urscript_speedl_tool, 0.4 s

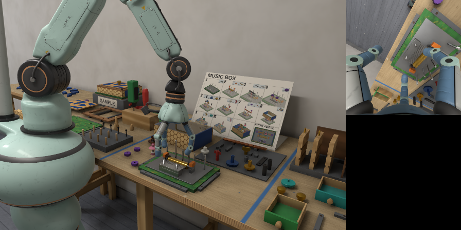R -5 358 776, -9 99 -14, 59 16 79, 95, tips 0 -58 147, 45 31 147, -45 30 147. Base. Camera 466, 0 30 95, 100 -1 0

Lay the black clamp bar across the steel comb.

speedl(in_tool([-0.127, 0.141, -0.081, -0.05, -0.20, -0.87]), a=5)
rq_move(76)
set_thumb([0.000, 0.000, 0.000])
set_index([0.003, -0.001, 0.000])
set_middle([-0.003, 0.000, 0.000])
set_base([0.000, 0.000, 0.000])
